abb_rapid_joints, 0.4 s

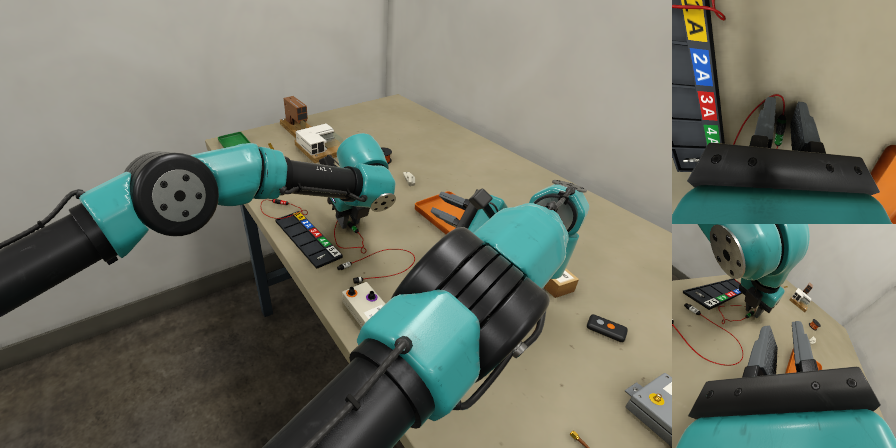R joints 11 70 38 72 82 25, 839 -182 135, 21 98 -1, 70 -15 70, 22. L joints -18 81 41 -43 66 -83, 859 45 19, 18 30 -94, 87 -50 0, 22. Camera 165 -393 600, 67 45 -59, 54 -84 -4
T_ROB_R: MoveAbsJ [10.8,69.8,37.9,71.5,82.0,25.4], vmax, fine, tool0;
T_ROB_R: g_MoveTo 22.0;
T_ROB_L: MoveAbsJ [-17.7,80.8,41.5,-43.4,66.3,-83.1], vmax, fine, tool0;
T_ROB_L: g_MoveTo 22.3;

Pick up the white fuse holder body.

T_ROB_R: MoveAbsJ [10.9,70.0,37.7,70.9,83.5,25.9], vmax, fine, tool0;
T_ROB_R: g_MoveTo 34.0;
T_ROB_L: MoveAbsJ [-17.8,80.6,41.5,-43.3,66.5,-83.2], vmax, fine, tool0;
T_ROB_L: g_MoveTo 23.7;
